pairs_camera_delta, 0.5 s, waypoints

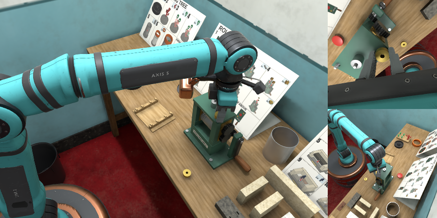R 172 17 763, 0 68 73, -6 73 -68, 26. Camera 800, 0 -68 -73

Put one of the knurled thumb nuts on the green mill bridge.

position x=+0 y=+4 z=+4 rotation rx=+0.1 ry=+3.9 rz=+4.2 grip=-26
